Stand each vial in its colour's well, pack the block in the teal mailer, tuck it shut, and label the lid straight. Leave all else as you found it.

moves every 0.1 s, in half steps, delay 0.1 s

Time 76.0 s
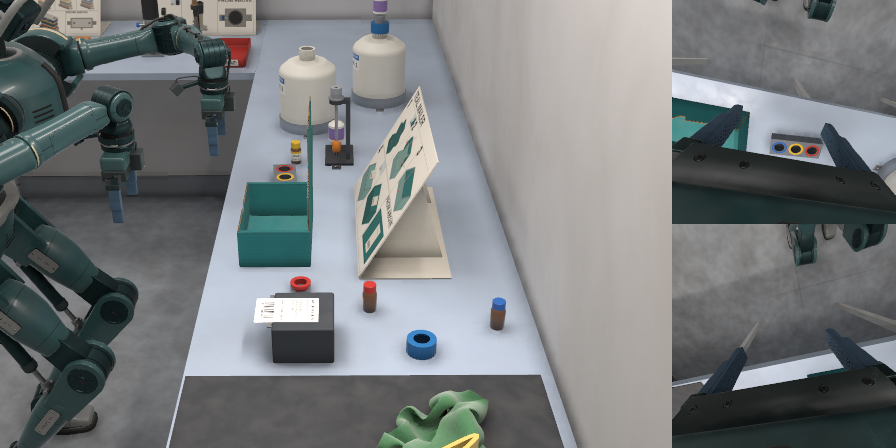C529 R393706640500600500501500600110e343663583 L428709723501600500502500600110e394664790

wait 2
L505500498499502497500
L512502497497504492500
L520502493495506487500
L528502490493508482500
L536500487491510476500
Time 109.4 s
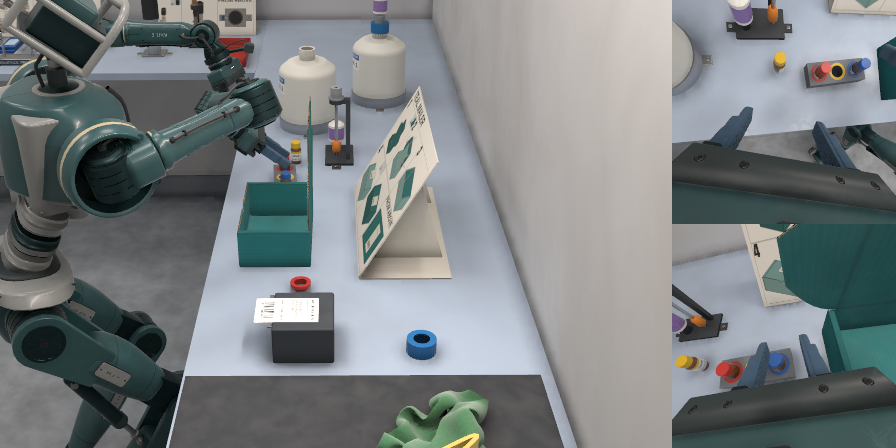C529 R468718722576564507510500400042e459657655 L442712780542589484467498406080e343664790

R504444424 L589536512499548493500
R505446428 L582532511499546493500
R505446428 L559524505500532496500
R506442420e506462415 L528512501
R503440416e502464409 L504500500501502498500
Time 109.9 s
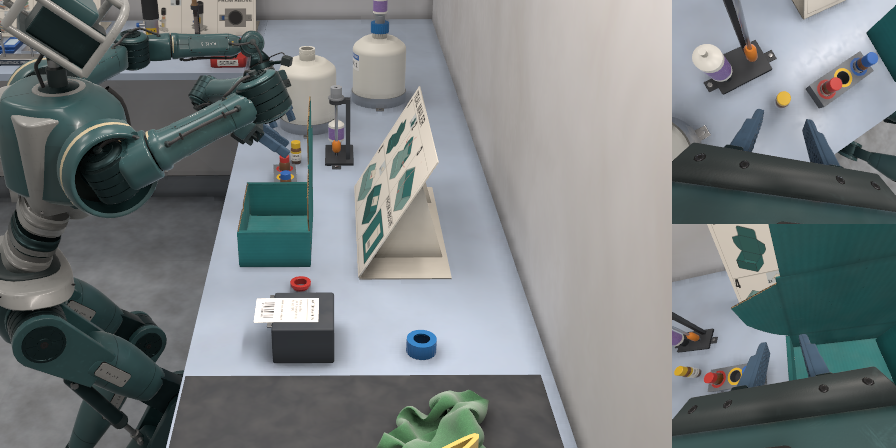C529 R469702702576564507510500401042e464646634 L464721783536587465431499427056e372671782

R503438416e494464406
R505440417e481454403
R505440417e477462397
R504440419e479484397 L500500500
R505440417e477498397
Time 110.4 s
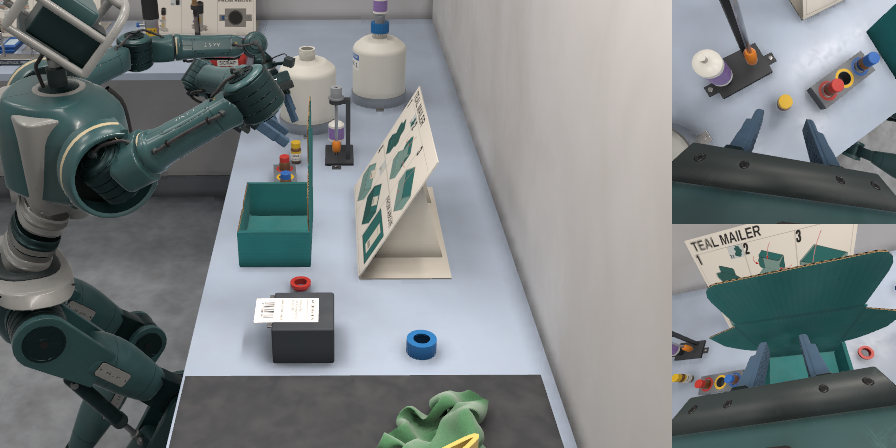C529 R471685679577564508510500401042e461636608 L465721783536587465431500428056e372672782

R505440417e473506399
R504440419e472514403
R504456441502500501500e475514431
R503482473
R502496496
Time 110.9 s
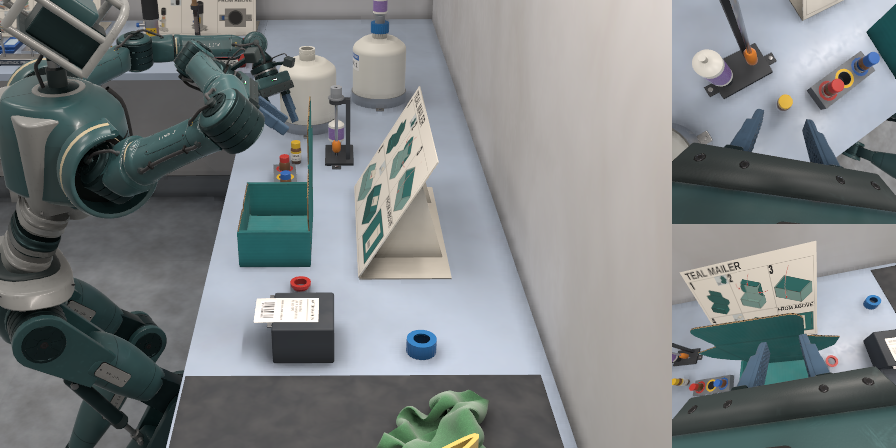C529 R472670658576564508510500401042e454638582 L465721783536587465431500428056e372672782

hold
hold
hold
L517534481500500500490
L533566464
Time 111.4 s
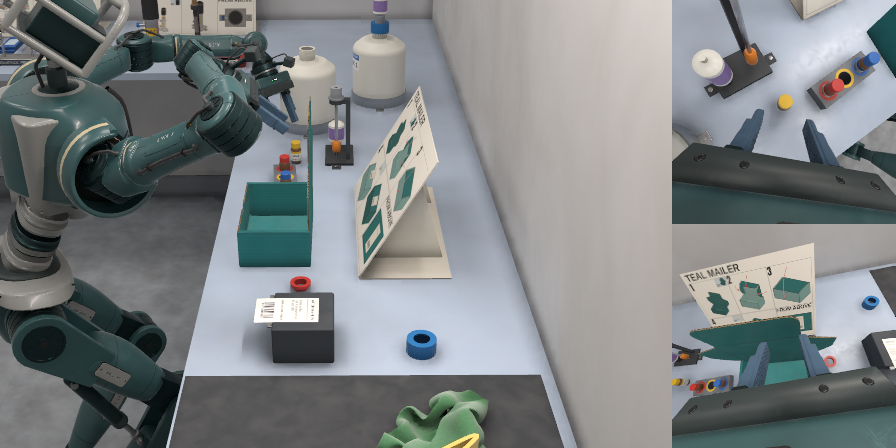C529 R472669658576564508510500400042e454638581 L465721783536587465431500428056e372672782

L534574462500502500500
L524556475
L513532486
hold
L502500501
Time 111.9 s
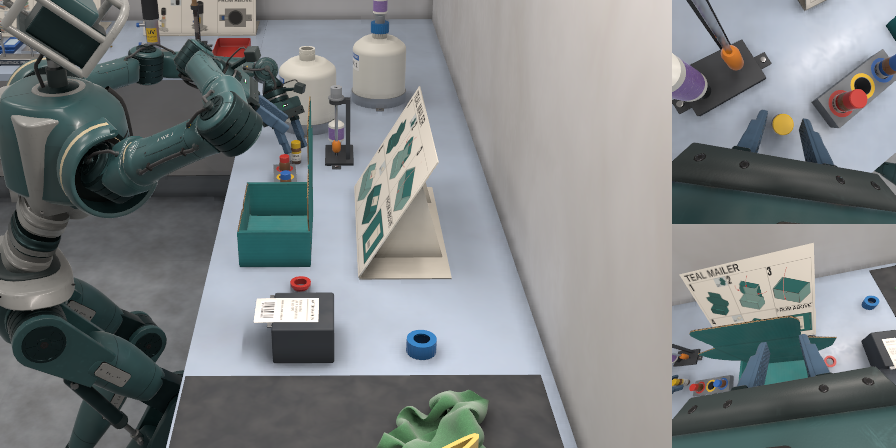C529 R472669658576564508510500400042e454638581 L472736775536587465430500429046e379679778

L500500500500500500472
hold
hold
hold
hold
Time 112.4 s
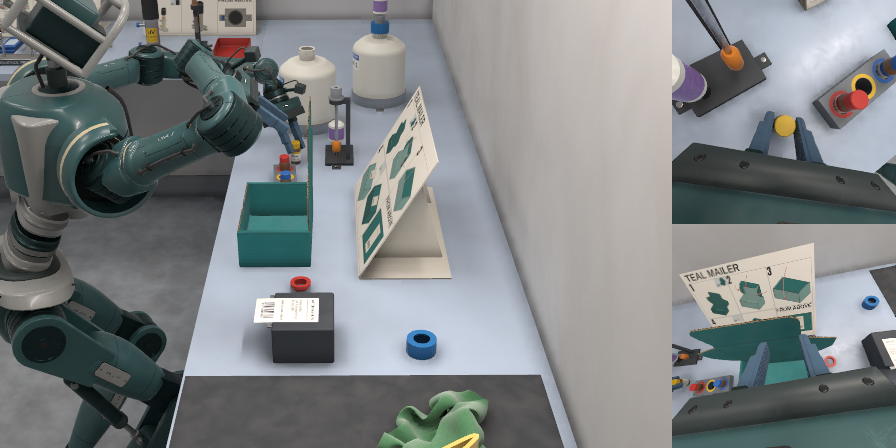C529 R472669658576564508510500400042e454638581 L472736775536587465430500428028e379679778

hold
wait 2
L500460496
L499422487500504500500
L495412461500520500500
L491426435500536500500
